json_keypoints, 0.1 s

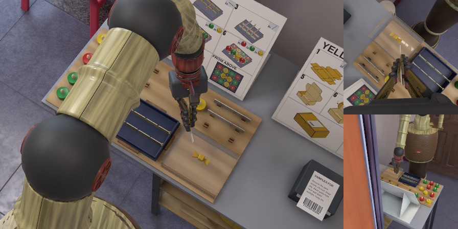R 486 -185 106, -33 -16 -93, -40 91 -1, 1. Camera 2 -177 1347, 37 3 -93, 20 -98 5
{"arm": {"points": [526.0, -165.5, 217.2, 490.1, -194.1, 105.8, 481.6, -175.0, 105.6]}}

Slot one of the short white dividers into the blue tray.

{"arm": {"points": [519.7, -141.6, 216.6, 477.1, -157.4, 105.1, 474.5, -137.5, 105.1]}}
